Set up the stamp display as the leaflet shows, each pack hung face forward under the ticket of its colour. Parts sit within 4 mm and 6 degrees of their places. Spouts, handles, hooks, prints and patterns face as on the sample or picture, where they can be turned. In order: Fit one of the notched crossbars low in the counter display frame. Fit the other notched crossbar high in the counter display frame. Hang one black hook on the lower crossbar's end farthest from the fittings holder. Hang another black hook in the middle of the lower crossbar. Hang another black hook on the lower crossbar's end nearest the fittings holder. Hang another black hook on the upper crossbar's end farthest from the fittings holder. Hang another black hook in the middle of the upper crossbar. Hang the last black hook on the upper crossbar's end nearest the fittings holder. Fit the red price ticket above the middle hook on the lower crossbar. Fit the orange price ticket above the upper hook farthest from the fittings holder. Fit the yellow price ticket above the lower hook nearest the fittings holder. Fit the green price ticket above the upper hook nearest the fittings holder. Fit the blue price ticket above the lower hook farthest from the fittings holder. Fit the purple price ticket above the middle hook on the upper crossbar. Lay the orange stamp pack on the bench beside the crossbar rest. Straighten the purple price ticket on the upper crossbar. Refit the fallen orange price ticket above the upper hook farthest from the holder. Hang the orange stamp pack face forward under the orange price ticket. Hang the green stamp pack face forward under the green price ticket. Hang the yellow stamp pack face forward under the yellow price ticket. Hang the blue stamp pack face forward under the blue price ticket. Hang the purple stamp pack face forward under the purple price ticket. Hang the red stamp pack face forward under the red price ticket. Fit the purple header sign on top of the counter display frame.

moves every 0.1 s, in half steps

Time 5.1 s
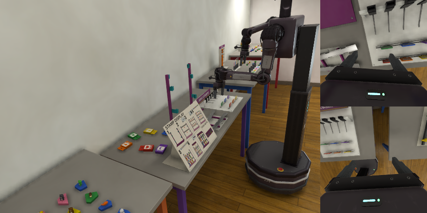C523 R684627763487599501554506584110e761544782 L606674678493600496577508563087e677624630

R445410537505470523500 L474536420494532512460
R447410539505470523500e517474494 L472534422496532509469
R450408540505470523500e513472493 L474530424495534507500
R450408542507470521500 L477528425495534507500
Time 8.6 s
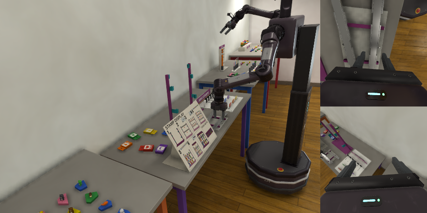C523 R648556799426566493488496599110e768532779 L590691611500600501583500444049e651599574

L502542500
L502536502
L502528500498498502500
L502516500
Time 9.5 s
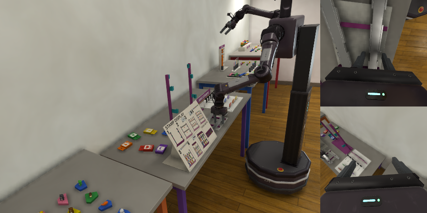C523 R648556799426566493488496599110e768532779 L590699611500600500583500444049e651601577

L502498500500500500460
hold
L502498498500500502462
hold
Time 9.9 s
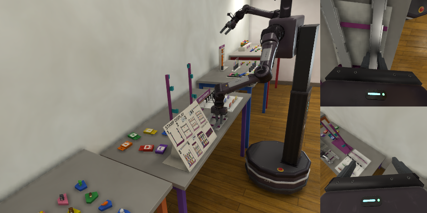C523 R648556799426566493488496599110e768532779 L590699611500600500583500444021e651601577

hold
hold
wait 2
L502466500
L500434502500500502500
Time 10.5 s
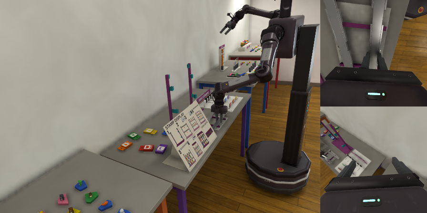C523 R648556799426566493488496599110e768532779 L590694611499600500583501444021e652600576

L488424509506500509500e508482480
L477432516514502515500e518488480
L466442522521502522500
L459452528524502525500
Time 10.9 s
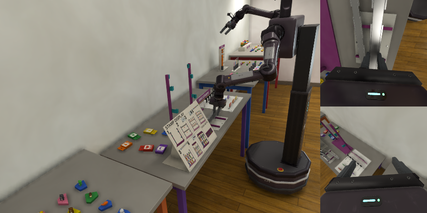C523 R648556799426566493488496599110e768532779 L583681615487598512581518444021e656597570

L454458531523502528500
L452462533521502528500
L453466535521500530500
L451468536521498530500
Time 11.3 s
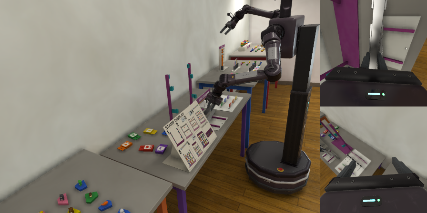C523 R648556799426566493488496599110e768532779 L572673622466590528574543449021e662598569

L451468536521500530500
L449470538521500530500
L449472538521498530500
L449472538519498530500
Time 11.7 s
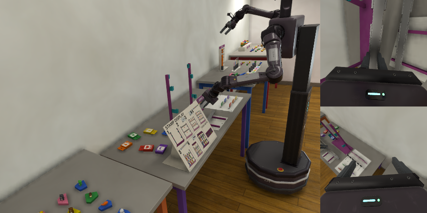C523 R648556799426566493488496599110e768532779 L561667631448575540562566458021e665602571

L452474540519500530500
L450472540521500530500e502530534
L451474538521498530500
L454474539519498530500
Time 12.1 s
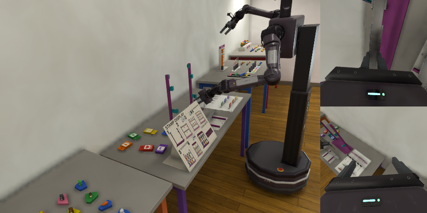C523 R648556799426566493488496599110e768532779 L549662639432554550545584470021e666608578

L453474537519498530500
L455474537521498530500
L459476534521498530500
L462476531519498530500
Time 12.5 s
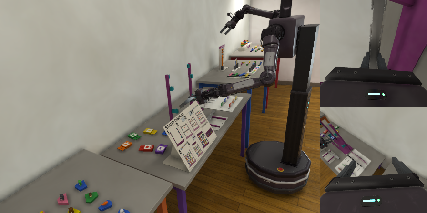C523 R648556799426566493488496599110e768532779 L539657647422529555524596484021e663613586

L469480526519498530500
L478484519519498529500
L494494510516498523500
L504502499513498520500
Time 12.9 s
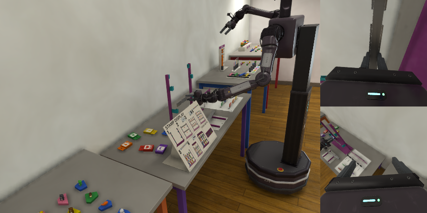C523 R648556799426566493488496599110e768532779 L535655651418508556507600495021e660616595

L498512502509500514500
L486516511506500507500
L488510509
hold
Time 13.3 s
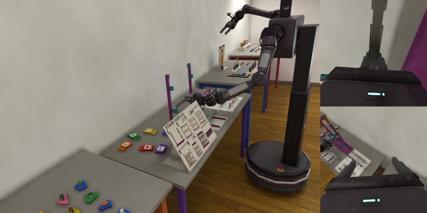C523 R648556799426566493488496599110e768532779 L532658652417500556500600500021e656617600

hold
L503496497500500502500
hold
L502498500
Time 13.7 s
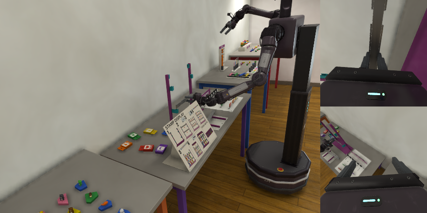C523 R648556799426566493488496599110e768532779 L533658652417500556500600500021e656617600

hold
L502500500
L503502497
L505504497
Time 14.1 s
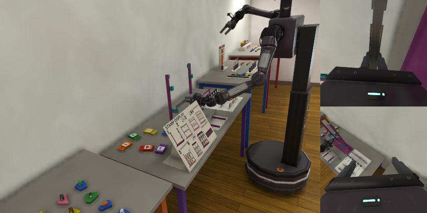C523 R648556799426566493488496599110e768532779 L533659652417500556500600500021e656617600

L504504499
L502506502
L502508500
L502508500
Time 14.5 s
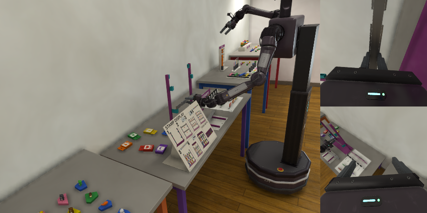C523 R648556799426566493488496599110e768532779 L533661652417500556500600500021e655617601

L502508500
L502506500
L502506498
L502508498
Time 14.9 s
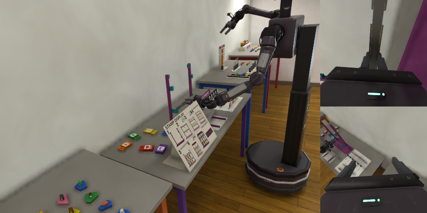C523 R648556799426566493488496599110e768532779 L533663652417500556500600500021e654617602

L502508500
L504508501
L504506499
L502506500
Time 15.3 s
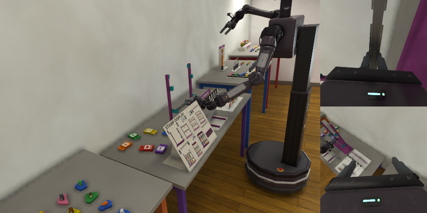C523 R648556799426566493488496599110e768532779 L533666652417500556500600500021e653617604

L502506500
L504502499
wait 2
L502500498500500500528
hold
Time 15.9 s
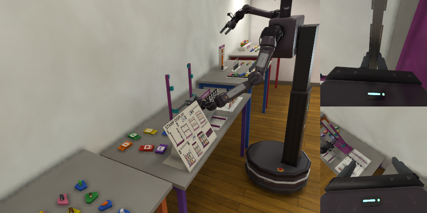C523 R648556799426566493488496599110e768532779 L533666652417499556499600500021e652616604

hold
hold
L502498500
hold
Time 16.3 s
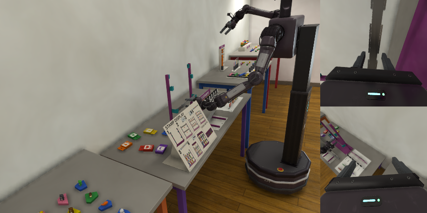C523 R648556799426566493488496599110e768532779 L533667652417500556500600500049e652616605

hold
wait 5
L530498479498500498500
L557500460497500495500
L564508457493502487500
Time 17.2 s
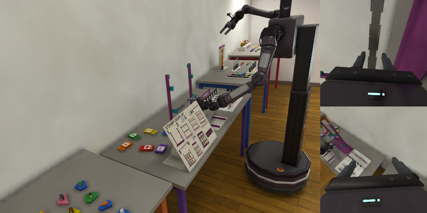C523 R648557799426566493488496599110e768532779 L537667649417501556501600499049e659617599

L556512465487504478500
L543518472483506471500e536488453
L534520478483504469500e522486460
L529518481483504469500e512482462
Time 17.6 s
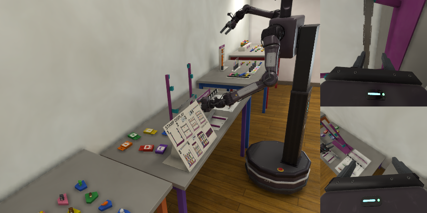C523 R648556799425566493488496599110e768532779 L549671641422525557522597487049e668615588

L527518484483502469500e505480466
L525516482483500469500e498482472
L523516483481500470500
L521514483481500470500
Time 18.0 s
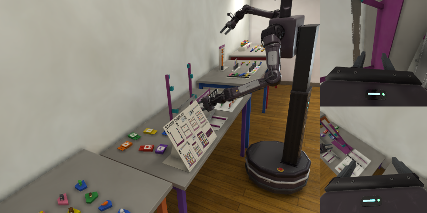C523 R648556799426566493488496599110e768532779 L554675637431550552543586474049e669611581

L521514483481500470500
L519512485481498470500
L519512485481496470500
L522512487481498470500
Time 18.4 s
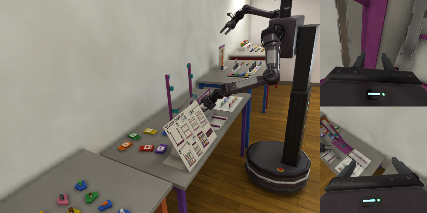C523 R648556799426566493488496599110e768532779 L558678634445572542562569463049e664607577

L524512486481498470500
L526512486481496470500
L526510488479496472500
L526510488479498472500
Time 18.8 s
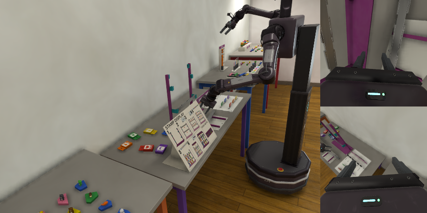C523 R648556799426566493488496599110e768532779 L563681631462588529577547456049e656604578

L528510487479498470500
L528508487479496470500
L528508489479496470500
L530508489479496472500
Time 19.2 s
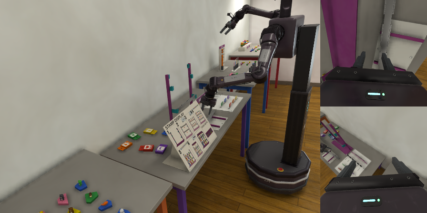C523 R648556799426566493488496599110e768532779 L568683629480597515585525453049e647604583

L528506489480496474500
L525506492484498477500
L518502496488498484500e474504539
L512500497494500491500
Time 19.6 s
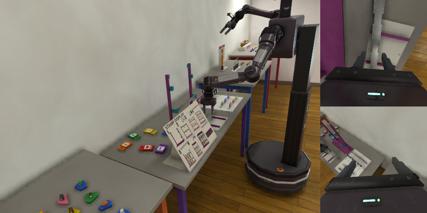C523 R648556799426566493488496599110e768532779 L573685627499600501589501453049e639604591

hold
L504498499500500500500
L502498500
L502502500
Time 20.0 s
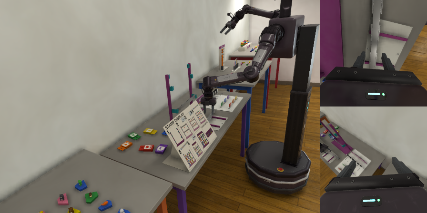C523 R648556799426566493488496599110e768532779 L574685627500600500588500453049e639604592

L502520500500498500500
L504538501
L506546501500498502500
L504542501500498502500
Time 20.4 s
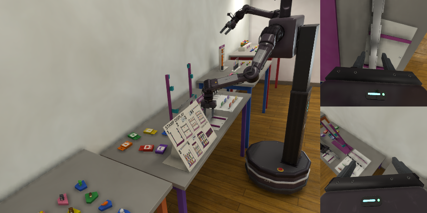C523 R648556799426566493488496599110e768532779 L574692627500600500589500454049e640605593

L504536499
L502528500
L502514500
L500502500
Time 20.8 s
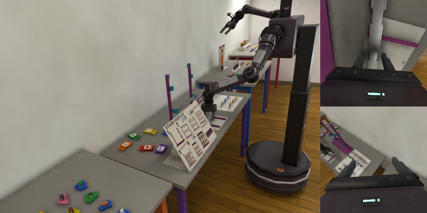C523 R648556799426566493488496599110e768532779 L575699627500600500589500455049e640606595

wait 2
L504498499500500500460
L504498499500500500460
L502498500500500500460
hold
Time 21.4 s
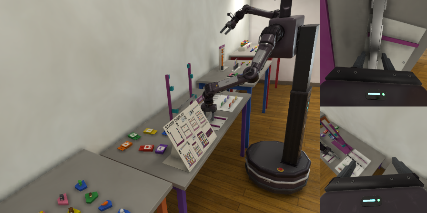C523 R648556799426566493488496599110e768532779 L574699627500600500589500455048e640606595

hold
L502498500500500500460
L502498500500500500473
hold
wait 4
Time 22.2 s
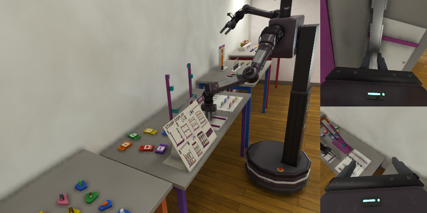C523 R648556799426566493488496599110e768532779 L574699627500600500589500455021e640606595

L502464500
L500428500501500504500
L483406508507500513500
L469404517513500522500e512494473
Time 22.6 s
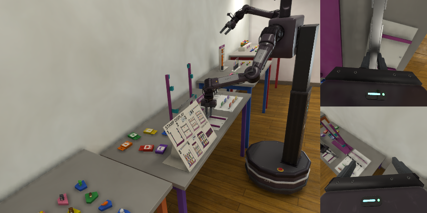C523 R648556799426566493488496599110e768532779 L573687628496600502589505455021e641604590

L458408524516500527500e519496473
L455416527517502531500e519496475
L451420528520502532500
L453420529520502532500
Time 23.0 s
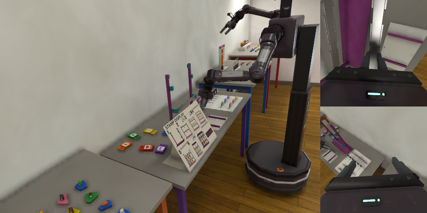C523 R648556799426566493488496599110e768532779 L563668634474595515585530456021e646603584

L453418529520502532500
L453416527520502532500
L453416527520502534500
L453416529518502535500
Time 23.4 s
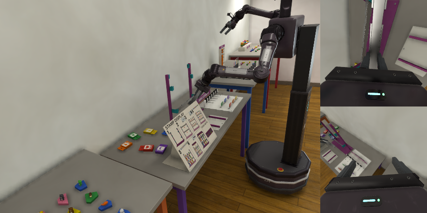C523 R648556799426566493488496599110e768532779 L552650640452583529573556461021e650603580

L453416529518502533500
L453414529520504532500e502508510
L453412529520504532500
L455416527518504533500
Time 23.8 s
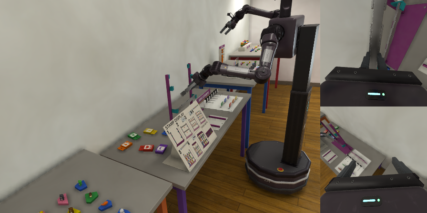C523 R648556799426566493488496599110e768532779 L541632647435564541556577469021e651604580

L460420523518504533500
L466428522520502532500
L471436519520502532500
L479446515520504532500
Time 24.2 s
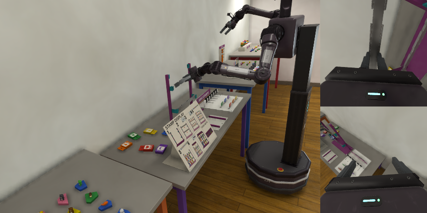C523 R648556799426566493488496599110e768532779 L532616652423540550534592480021e652606583

L489462507520504532500
L498476500520502532500
L502490500519502530500
L502502502517502529500
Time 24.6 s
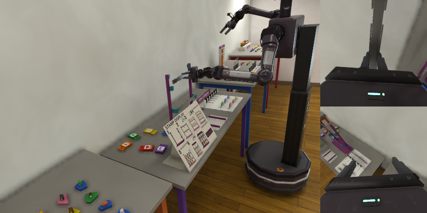C523 R648556799426566493488496599110e768532779 L530611653418513556511599494021e658611586

L494512508513500522500
L485516514507500513500
L488510511
hold
